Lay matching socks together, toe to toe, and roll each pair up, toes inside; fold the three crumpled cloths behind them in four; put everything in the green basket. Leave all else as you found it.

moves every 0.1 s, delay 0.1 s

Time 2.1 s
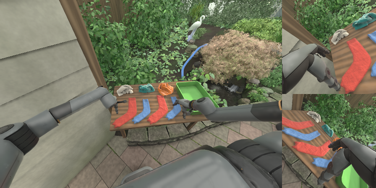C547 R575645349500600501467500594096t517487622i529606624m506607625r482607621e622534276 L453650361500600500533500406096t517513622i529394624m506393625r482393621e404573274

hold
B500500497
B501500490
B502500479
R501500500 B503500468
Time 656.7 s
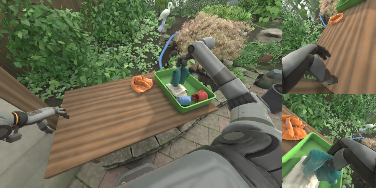C547 R579594408501600495467505594003t513539622i524557624m506560625r487553621e604570304 L397610306501600500465500406070t516496624i527410625m506410625r484410621e381524203

R500513498
R499511501
R499510503
R498509506
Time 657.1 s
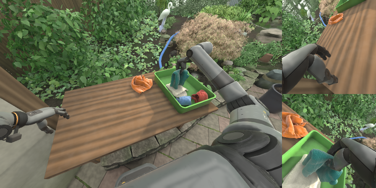C547 R578600407501600495467505594003t513539622i524557624m506560625r487553621e604572302 L397610306501600500465500406070t516496624i527410625m506410625r484410621e381524203

R497509509
R496509510
R496509511
R496510511
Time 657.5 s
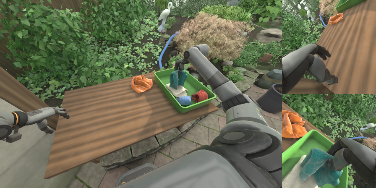C547 R577604411501600495467505594003t513539622i524557624m506560625r487553621e601573305 L397610306500600500465500406070t516496624i527410625m506410625r484410621e381524203

R496510511
R496510512
R495510512
R496511513
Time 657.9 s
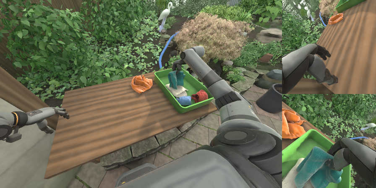C547 R575608416501600495467505594003t513539622i524557624m506560625r487553621e597574309 L397610306500600500465500406070t516496624i527410625m506410625r484410621e381524203

R496511513
R496511512t507523490
R495510511
R496510511
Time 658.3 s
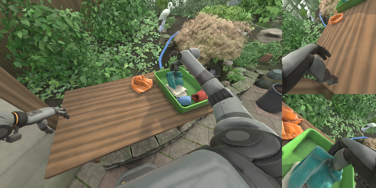C547 R574613422501600495467505594003t513539622i524557624m506560625r487553621e591574313 L397610306500600500465500406070t516496624i527410625m506410625r484410621e381524203

R496510510
R497511510
R497511510501500500500
R497510509
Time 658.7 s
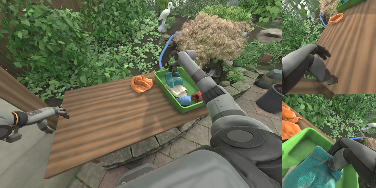C547 R572618426501600495467505594003t513539622i524557624m506560625r487553621e585573317 L397610306500600500465500406070t516496624i527410625m506410625r484410621e381524203

R497510508501500500500i499486494
R498510507
R498509506501501500500
R498509506
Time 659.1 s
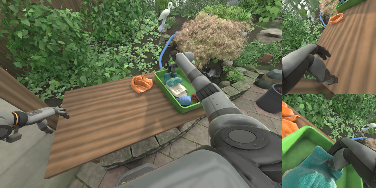C547 R571623430501600496467504594003t513539622i524557624m506560625r487553621e579572320 L397610306500600500465500406070t516496624i527410625m506410625r484410621e381524203

R498508505501500500500
R498508504
R499507504501500500500
R499507503501500500500
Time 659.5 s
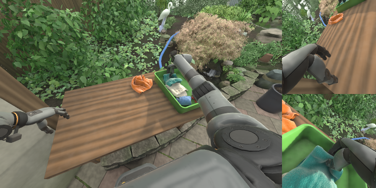C547 R570626432501600497467503594003t513539622i524557624m506560625r487553621e575572322 L397610306501600500465500406070t516496624i527410625m506410625r484410621e381524203

R499505502501500500500
R500502501
hold
hold
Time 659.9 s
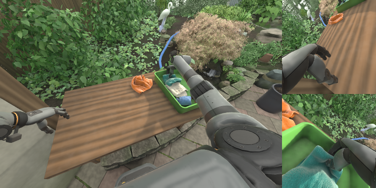C547 R570628433501600498467502594003t513539622i524557624m506560626r487553621e573571323 L397610306501600500465500406070t516496624i527410625m506410625r484410621e381524203

R500500500
hold
R499501501502500501500
R499501503504500502500
R499502504505500502500
R499502505505500502500
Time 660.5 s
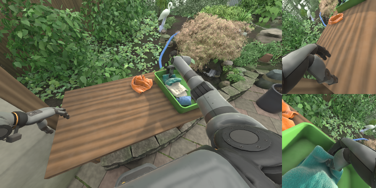C547 R569629433500600501467499594003t513539622i524557624m506560626r487553621e574572323 L397610306501600500465500406070t516496624i527410625m506410625r484410621e381524203

R498503505506500502500
R498503506506500502500m500489495
R498503505505500502500
R498502504504500501500
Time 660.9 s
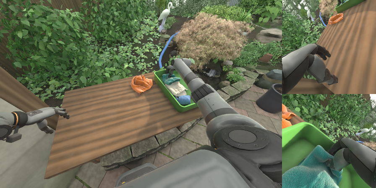C547 R569630436497600509467490594003t513539622i524558624m506560626r487553621e575575321 L397610306501600500465500406070t516496624i527410625m506410625r484410621e381524203

hold
hold
hold
hold
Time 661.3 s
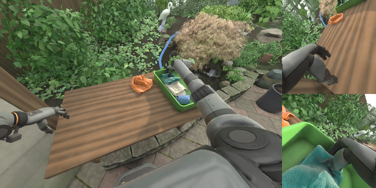C547 R568630437496599513467486593003t513539622i524558624m506560626r487553621e575576321 L397610306501600500465500406070t516496624i527410625m506410625r484410621e381524203

R500500499499500500500t506518493i499489496m500491496r500500499
R501500498498500500500t505507498i500495498m500495497r500503500
R501499498t504496501i500501500m500499499r499507500
R501499497498501499500t504493502i500503500m500500499r499507500
R502499497t504494502
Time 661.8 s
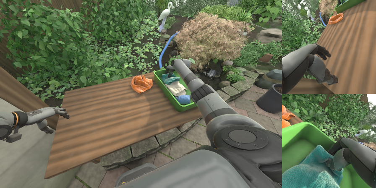C547 R568630436496599511467488594006t514538622i525559625m506561626r487556621e575575321 L397610306501600500465500406070t516496624i527410625m506410625r484410621e381524203

R501498497499500500500t503493501i500504500m500502499r500504500
R501498497499500500500t502496500i500503500m500501499r500502500
R501498497t501496499i500504499m500503499r500503500
R501498498t499499500i500501500
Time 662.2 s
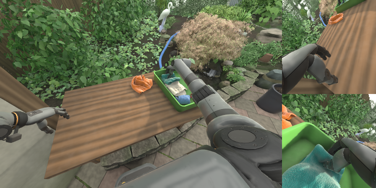C547 R569629435497600509467490594017t518529624i525563625m506563625r486562621e576576320 L397610306501600500465500406070t516496624i527410625m506410625r484410621e381524203

R501497498t499499500i500501500m500502500r500503500
R501495498t499499500i500501501m500502501r500503500
R501494498501499500500i500501500
R501494498i500501500
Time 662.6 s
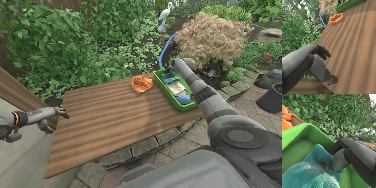C547 R569628434497600509468491594020t517528624i525565625m506565624r486565621e578576319 L397610306501600500465500406070t516496624i527410625m506410625r484410621e381524203

R500492498501500501500m500501500
R500490499i500501500
R500489499502500501500
R500487499503500501500t500499500m500501500r500501500
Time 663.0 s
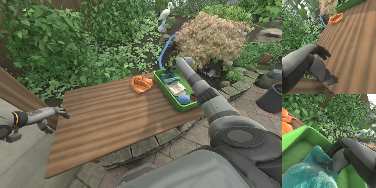C547 R569624434496599510467489594022t517527624i525566625m506566625r486567621e581577318 L397610306501600500465500406070t516496624i527410625m506410625r484410621e381524203

R500485499
R500484499502500501500i500501500
R500485499503500501500
R499485499t500498500i500502500m500502500r500501500
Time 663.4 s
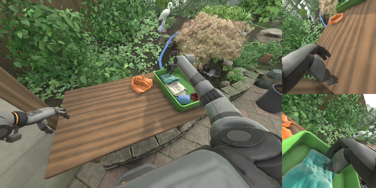C547 R569618433495599514467485593024t517527624i525567625m506567625r486568621e584577316 L397610306501600500465500406070t516496624i527410625m506410625r484410621e381524203

R498483497502500501500
R496482494t500498500i500502500r500502500
R494482490501500500500t500498500m500501500r500502500e514499492
R491481488501500500500t500498500i500502500m500502500r500502500
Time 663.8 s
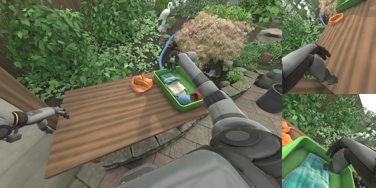C547 R568611432494598517468482593027t517525624i525569625m506569625r485569621e588577314 L397610306501600500465500406070t516496624i527410625m506410625r484410621e381524203

R491482486501500501500t500498500i500502500r500502500
R491482486501500501500t500498500
R492485488t500498500i500502500m500502500r500502500
R493488491t500498500r500502500
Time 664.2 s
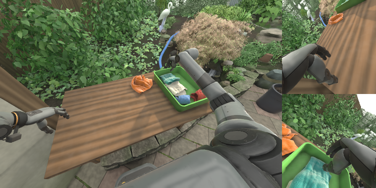C547 R565603427494598519468480593031t517523624i526571625m506571625r485571621e594577309 L397610306501600500465500406070t516496624i527410625m506410625r484410621e381524203

R496494495
hold
hold
R508501496499500500500t500501500i500499500m500499500r500498500
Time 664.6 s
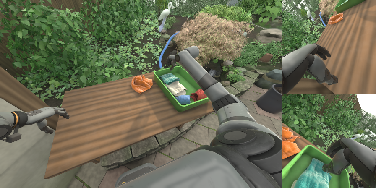C547 R563600424493598519468480593034t517521624i526572625m506572625r485573621e595577308 L397610306501600500465500406070t516496624i527410625m506410625r484410621e381524203

R516501492497500499500t500503500i500497500m500497500r500497500
R524501488495500498500t500507499i500496499m500497499r500496500
R528502486494500498500t500502500i500498500m500497500
R530503484494500498500t500502500i500498500m500498500r500497500
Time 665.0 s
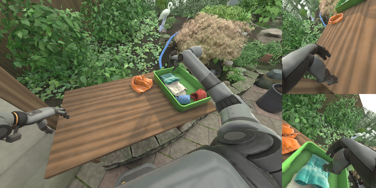C547 R569600421495599515468484593030t517524623i526570625m506570625r485570621e598576306 L397610306501600500465500406070t516496624i527410625m506410625r484410621e381524203

R531503484494500498500t501508498i500495499m500497499r500496500
R529503484494500498500t500503500i500496500m500496500
R526504484494500498500t500505499i500497499m500498499r500497500
R522505485494500498500t499497501i500501500m500499500
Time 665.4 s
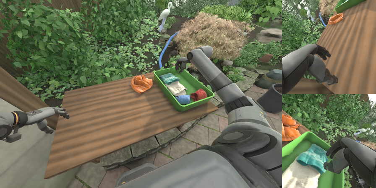C547 R582601414498600507468493594020t517530622i525566624m506567624r486566621e604573302 L397610306501600500465500406070t516496624i527410625m506410625r484410621e381524203

R520507486495500498500t500499500i500499500
R518508487495500498500t501507498i500496499m500497499r500499500
R517511486495500499500t500502501i500498501m500497501r500499500
R517512487496500499500t500503500i500501500m500499500
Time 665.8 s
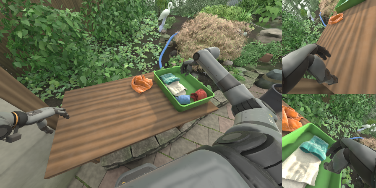C547 R591604407500600499467501595018t517530623i525564624m506565624r486564621e608572298 L397610306501600500465500406070t516496624i527410625m506410625r484410621e381524203

R517513487496500498500t499496502i500502501m500500501r500499500
R515513487496500498500t500501500i500499500m500499500r500499500
R514513487496500499500t501507498i500495499m500497499r500498500
R513512489496500499500t500501500i500497500m500498500
